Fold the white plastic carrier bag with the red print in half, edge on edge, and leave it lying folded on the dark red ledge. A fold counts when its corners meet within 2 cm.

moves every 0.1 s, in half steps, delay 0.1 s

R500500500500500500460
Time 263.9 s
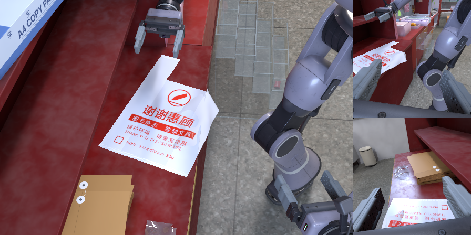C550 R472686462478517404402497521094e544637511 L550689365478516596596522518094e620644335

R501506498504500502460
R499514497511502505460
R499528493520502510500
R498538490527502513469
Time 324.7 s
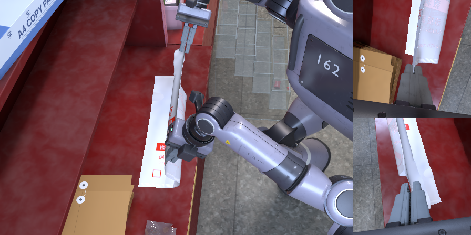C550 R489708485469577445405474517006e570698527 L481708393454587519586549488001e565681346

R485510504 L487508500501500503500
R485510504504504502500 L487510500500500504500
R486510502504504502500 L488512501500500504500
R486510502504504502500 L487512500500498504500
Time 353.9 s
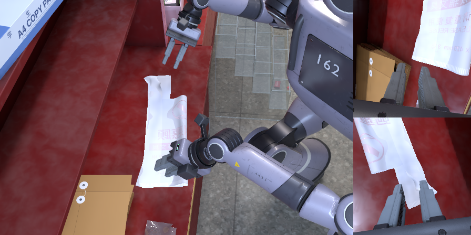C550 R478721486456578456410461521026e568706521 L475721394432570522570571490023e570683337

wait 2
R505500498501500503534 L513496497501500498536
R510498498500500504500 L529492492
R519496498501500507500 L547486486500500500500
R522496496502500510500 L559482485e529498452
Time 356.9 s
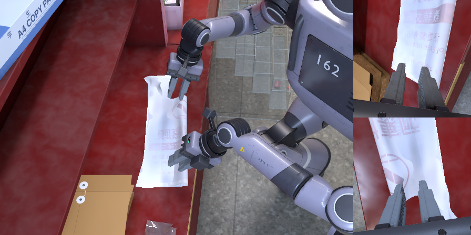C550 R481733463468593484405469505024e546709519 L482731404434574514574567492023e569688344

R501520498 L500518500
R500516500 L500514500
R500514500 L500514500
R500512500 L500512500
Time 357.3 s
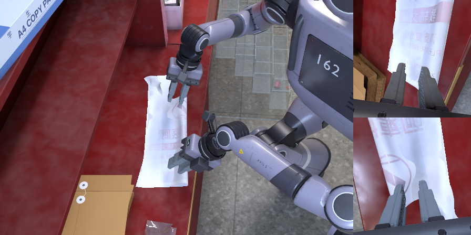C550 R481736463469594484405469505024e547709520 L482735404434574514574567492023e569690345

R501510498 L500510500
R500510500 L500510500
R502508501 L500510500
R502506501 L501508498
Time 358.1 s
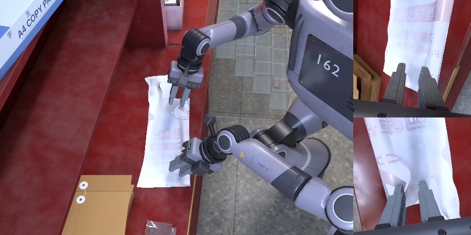C550 R482739463469594484405469505024e549709519 L483737403434574514574567492023e570691345

R509498500 L508500502
R509500500 L511502501
R509500500 L511500501
R509500500 L509500500
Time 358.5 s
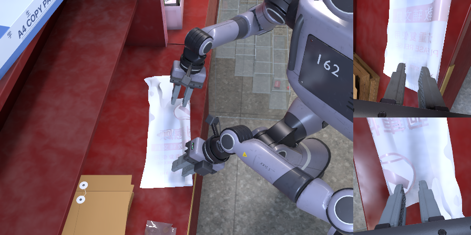C550 R484739463469594484405469505024e551709520 L485738404434574514574567492023e571691343

R509500500 L509500500
R509500500 L509500500
R509500500 L509500500
R509500500 L507500499
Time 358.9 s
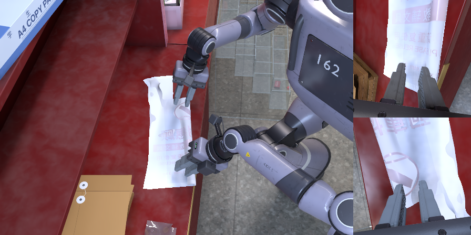C550 R486739463469594484405469505024e553709520 L487737403434574514574567492023e572692342

R504498500 L504498500
R503496499 L502496501
R500492500 L502492501
R500488500 L500488500
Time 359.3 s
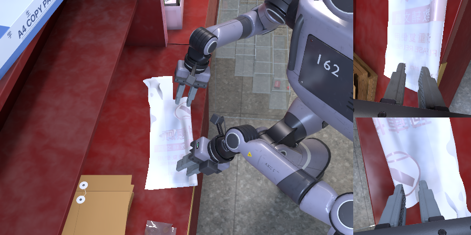C550 R487738463469594484405469505024e553709520 L487737404434574514574567492023e572691342

R500482500 L500482500
R500478500 L500478500
R500474500 L500474500
R500470500 L500470500
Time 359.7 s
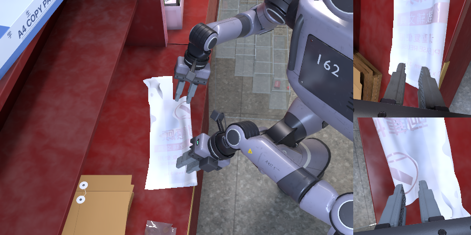C550 R487734463469594484405469505024e551709520 L487732404434574514574567492023e571690341

R500466500 L500466500
R500468500e479492505 L500468500e492480494
R500476500 L500474500
R500484500 L500482500
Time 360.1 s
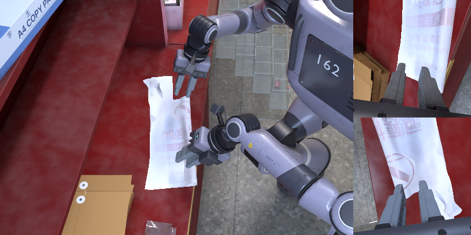C550 R487727463469594484405469505024e547707521 L487726403434574514574567492023e570686340

R500492500 L500492500
R500496500
hold
hold
R487500509499500502500 L495502502502502501500
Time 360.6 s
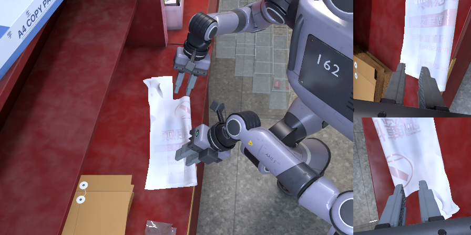C550 R487726463469594484405469505024e546707521 L487725403434574514574567492023e570686340

R472502520499502506500 L490506506502504501500
R455502531498502508500 L484510510504504502500
R445502539497504510500 L479512512505506503500
R438502543496504512500 L477512511504506504500
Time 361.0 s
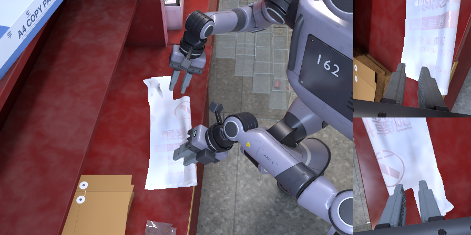C550 R480726468465592483406465507024e548707521 L485726405434573517573568492023e569687342

R437502545498504513500 L477512511504506504500
R437502545498504513500e500496504 L478514513506506505500
R437502545497504514500e498496504 L478514513507506504500
R439508546497504514500 L478514513505508503500
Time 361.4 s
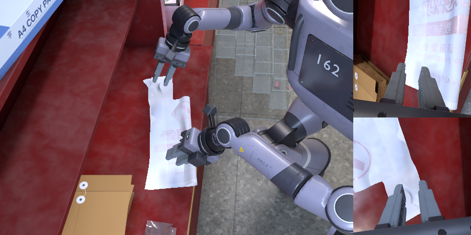C550 R467727477456588482410458510024e548707521 L480729408433570523571570491023e569688345

R440516544497506514500 L477512511504508504500
R449522539497508514500 L479510512504506504500
R458526535498508513500 L482510509504504504500
R469524527499506511500 L485508508504504502500
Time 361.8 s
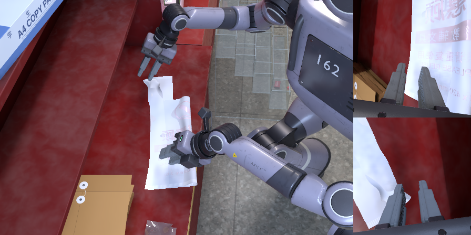C550 R456730486447583483415449515024e549709520 L475732410432568528568572490023e568689348

R478518518500504509500 L490508506
R488516510 L494510504502502501500
R496516504 L500516500e499500502
R500518500 L500518500e498496499
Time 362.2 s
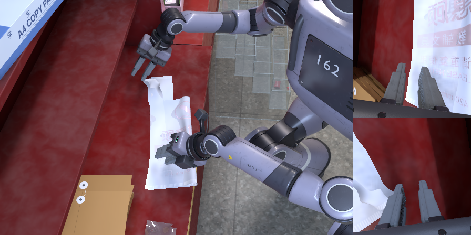C550 R452734489443581484418445517024e550710518 L474733411432567531568573490023e568690350

R500516500 L500514500e497496501
R500512500 L500512500e499500502
R500508500 L500510500e499500502
R501510498 L500510500e499498502
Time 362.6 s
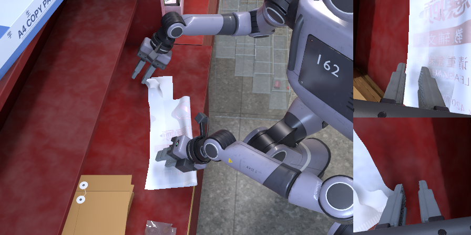C550 R452737489443580484418445517024e550711518 L474736411432567531568573491023e568689350

R500508500 L500506500e497494501
R500506500 L500506500e496490498
R500506500 Le496492498
L501506498
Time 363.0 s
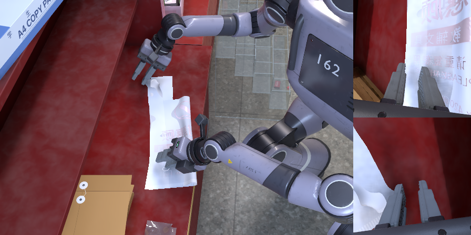C550 R452738489443580484418445517023e551711517 L474738411432566531567573490023e567687350

hold
hold
R502506501
R504506502
R507506504
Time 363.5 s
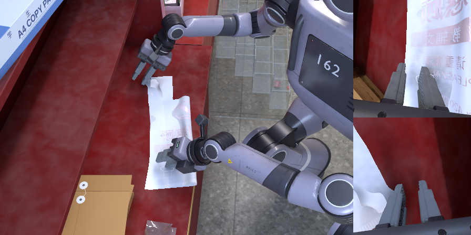C550 R452738489442580484418445517023e551711517 L474738411432566531567573490023e567687350

R508506506
R510506507
R510506507
R512506508e513494506
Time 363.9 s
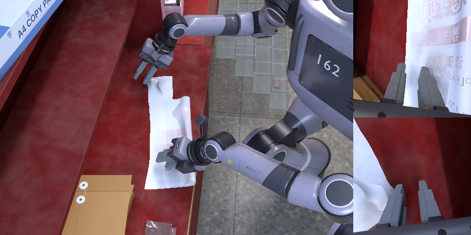C550 R453738490442580484418445517023e553711518 L474738411432566531567573490023e567687350

R512506508
R510506507
R509506504
R509506504
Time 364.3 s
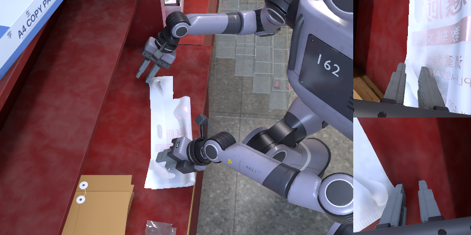C550 R455738492442580484418445517023e555710519 L474738411432566531567573490023e567687350

R506506505
R504506504
hold
hold
hold
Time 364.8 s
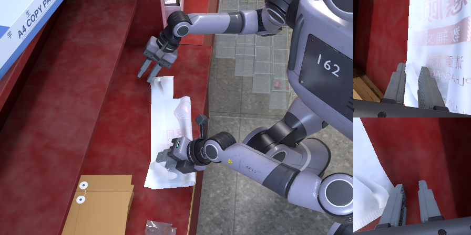C550 R456738492442580484418445517023e556710519 L474738411432566531567573490023e567687350

hold
hold
hold
hold
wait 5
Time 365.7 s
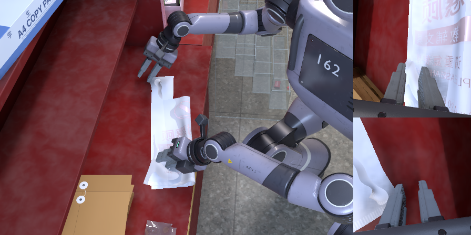C550 R456738492442580484418445517023e556710519 L474738411432566531567573490023e567687350

hold
hold
hold
hold
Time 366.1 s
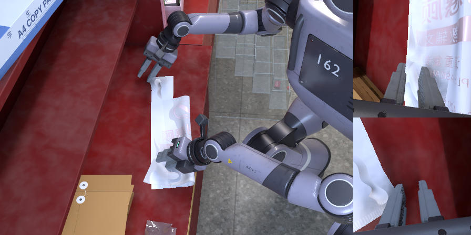C550 R456738492442580484418445517023e556710519 L474738411432566531567573490023e567687350

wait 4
R501504503
R501500503
R501496503 L499504497
R500490500 L499500497
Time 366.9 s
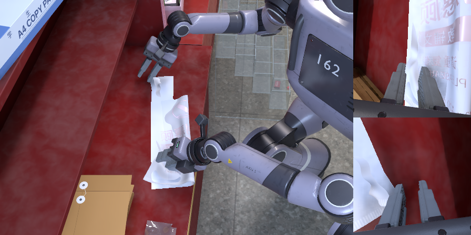C550 R456738492443580484418445517024e556710519 L474738411432566531567573490023e567687350

R500484500 L501494498
R503480499 L500488500
R504474500 L503480499
R509468500 L510474494
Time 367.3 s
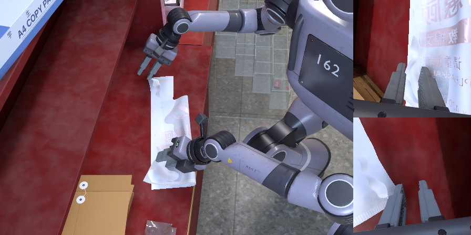C550 R457735492443580484418445517024e555709520 L474736411432567531568573490023e567686349

R519464503 L522468482
R529464501 L538464474e515488443
R538466499 L558468464e528490427
R547468499 L573472456e538494419
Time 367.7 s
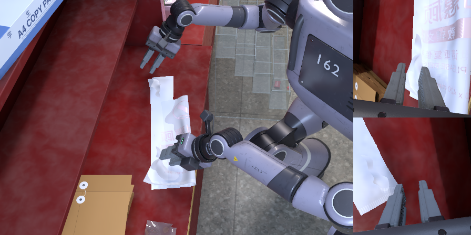C550 R461727492443580484418445517024e558708521 L480729407432567531567573490023e570684338

R550474498 L580480455e547502423
R547482496 L578486461e547504432
R538488496 L562492470
R527492496 L541498480
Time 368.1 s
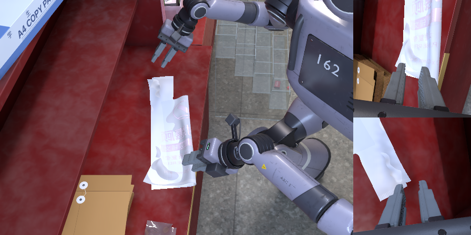C550 R471722492443580484418445517024e566708521 L495725398432566531567573491023e579685323

R514496498 L522500491
hold
R500502500
hold
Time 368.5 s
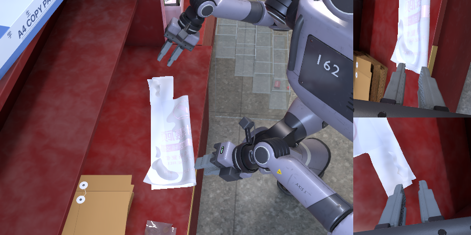C550 R474721491443581484418445517024e567708520 L499725396432567531568573490023e581685322

hold
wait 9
R497500479498498499500 L511494487500500500540
R494500454496496498500e472500502 L523488476500500500540
R488500425497494496500e450504502 L536478460500500500540
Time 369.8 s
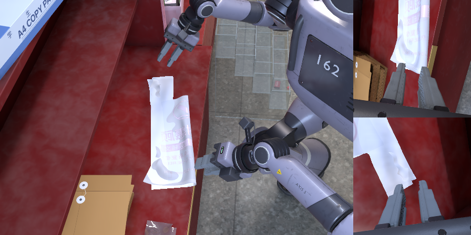C550 R473722488443581483418446517024e565708521 L501724395432567531568573490023e583685319

R485502405496492496500e430508496 L547472450500500500540
R482502393496492496500e419510488 L551470443500500500540
R484502394495492497500e417508483 L552472445500500500530
R484500394495492497500e415508478 L553472444
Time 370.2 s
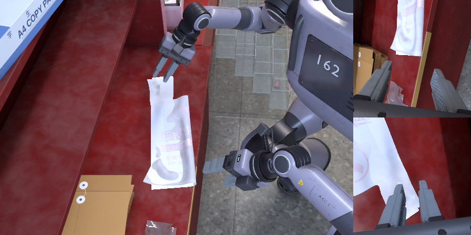C550 R470722472446582478416448514024e553709520 L509719386432567531567573491063e591682311

R484500394494490495500e412508470 L553472444
R482500393494490495500e413506459 L549470446
R484502394493490496500e421506452 L546472452
R485502392493492496500 L538478459
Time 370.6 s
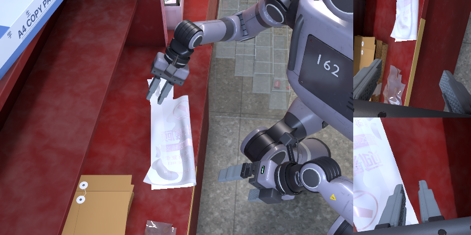C550 R466722447451582471413452511024e531711511 L521712373432567531567573490093e607675300

R484502394494492495500 L526486470
R482502393494490495500 L513492484
R483502391493490496500
R485510392493492496500
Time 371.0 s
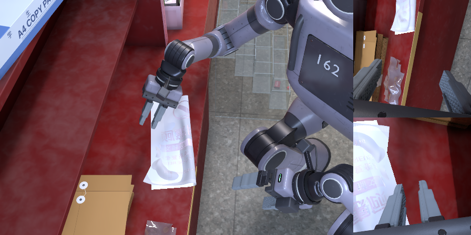C550 R463723428455583467411454508024e520713500 L525710367432567531567573490093e613673297

R485518396495492497500
R485530401
R486538412
R489538432
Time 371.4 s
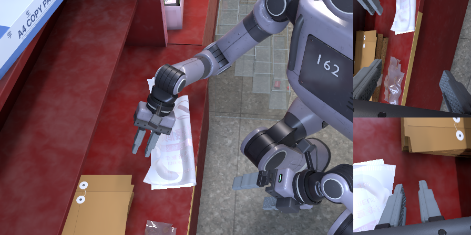C550 R459726407458582462410456505024e514715482 L526709367432567531567573490093e613672297

R491528451
R496516473
hold
hold
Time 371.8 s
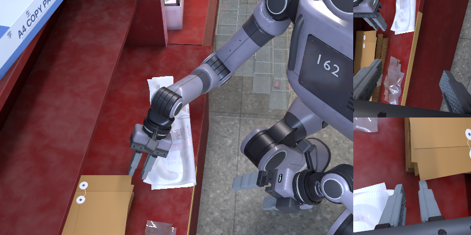C550 R457732396458582462410456505024e514717473 L526709367432567531567573490093e613672297

hold
R508500502500500500476e500498509
R514502503
R514506503
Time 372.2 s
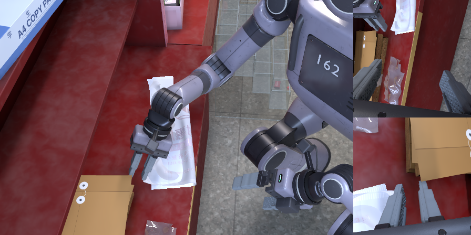C550 R457733396458582462410456505024e514717474 L526709367432567531567573490093e613672297

R512508499
R506510496
R500512496
R497514496498500499500
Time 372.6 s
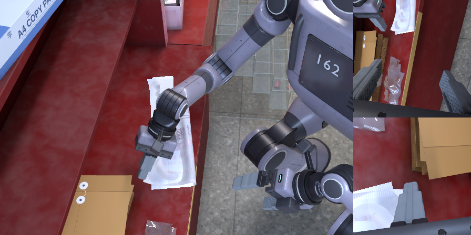C550 R460734396458582462410456505000e515717475 L526710367432567531567573490093e613672297

R497514496
R499516497
R499516497
R499514497
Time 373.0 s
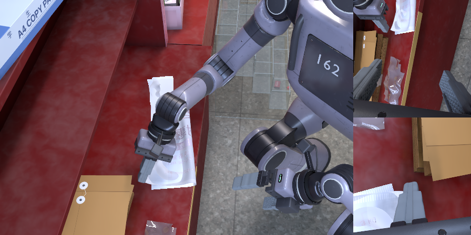C550 R459737395458582461410456505000e516718475 L526710367432567531567573490093e613672297

R498510499
R500510500
R500508500
R500506500
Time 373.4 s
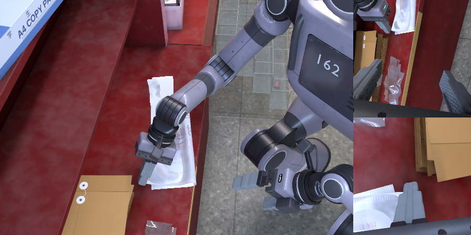C550 R459739395458582461410456505000e517719475 L526709367432567531567573490093e613672297

R500504500
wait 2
R500504500
R500506500
R501506498
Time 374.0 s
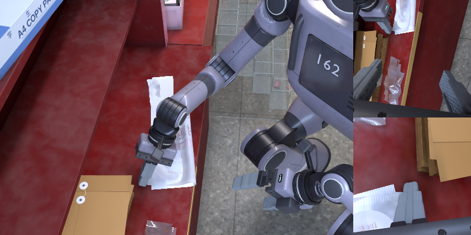C550 R459740395458582461410456505000e517719475 L526709367432567531567573490093e613672297

R502506496
R503506495
R504506491
R507506490
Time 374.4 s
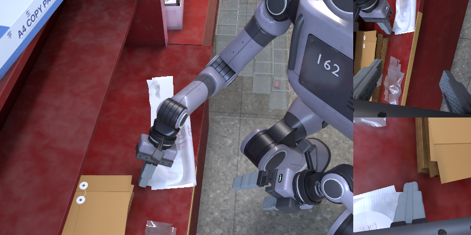C550 R459740394458582461410456505000e517719474 L526709367432567531567573490093e613672297

R508506488
R510506489
R510506489
R512506490
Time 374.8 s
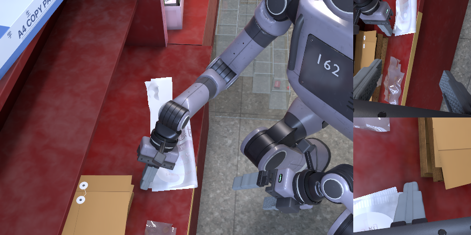C550 R461740392458582461410456505000e518719473 L526709367432567531567573490093e613672297

R512506490
R511506492
R510506494
R509506496
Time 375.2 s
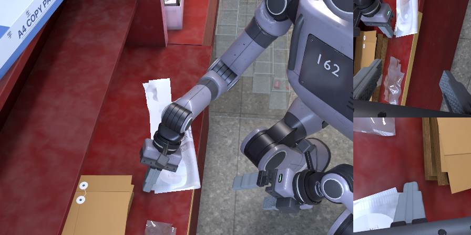C550 R462740390458582461410456505000e518720471 L526709367432567531567573490093e613672297

hold
R504506500
hold
hold
hold
